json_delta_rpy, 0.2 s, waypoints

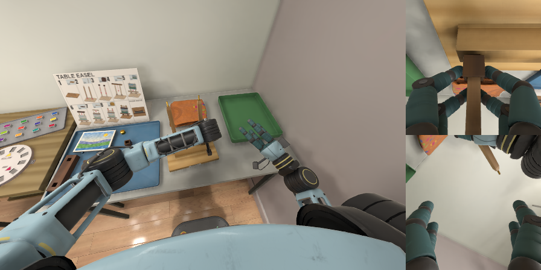R 405 -243 250, 91 40 14, -37 61 70, 112, tips 19 -66 131, 19 66 131, -19 66 131, -19 -66 131. L 511 -72 98, 54 4 -84, -9 100 -1, 26, tips 19 21 131, 19 -21 131, -19 -7 127, -19 7 127. Base. Camera 124 -14 637, 58 -10 -81, -17 -99 0

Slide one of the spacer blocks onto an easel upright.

{"right": {"position": {"x": 0.3, "y": 0.1, "z": -0.1}, "rotation": {"roll": -0.1, "pitch": 0.0, "yaw": 0.0}, "thumb": {"thumb_x": 0.0, "thumb_y": 0.1, "thumb_z": 0.0}, "index": {"index_x": 0.0, "index_y": -0.1, "index_z": 0.1}, "middle": {"middle_x": 0.0, "middle_y": -0.2, "middle_z": 0.1}, "ring": {"ring_x": 0.0, "ring_y": 0.1, "ring_z": 0.1}}, "left": {"position": {"x": 0.0, "y": 0.3, "z": 1.0}, "grip": 0.33, "thumb": {"thumb_x": 0.0, "thumb_y": 7.0, "thumb_z": 0.0}, "index": {"index_x": 0.0, "index_y": -7.5, "index_z": 0.0}, "middle": {"middle_x": 0.0, "middle_y": -10.5, "middle_z": 1.0}, "ring": {"ring_x": 0.0, "ring_y": 10.5, "ring_z": 1.0}}, "base": {"forward": 0.1, "left": 0.0, "turn_left": 0.0}}
